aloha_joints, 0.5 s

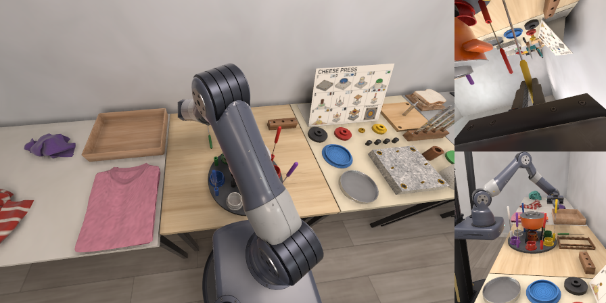R joints -25 55 72 -66 103 133, 540 9 268, 0 -98 -17, 100 0 0, 12. Torso joints 549. Base. Head -7 54. Camera 14 146 764, 58 -7 -81, -12 -99 0
[-0.443, 0.966, 1.260, -1.151, 1.804, 2.315, 0.11, 0.549, 0.000, 0.000, 0.000, -0.120, 0.950]

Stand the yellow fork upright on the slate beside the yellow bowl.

[-0.444, 0.977, 1.260, -1.149, 1.800, 2.326, 0.00, 0.549, 0.000, 0.000, 0.000, -0.121, 0.949]
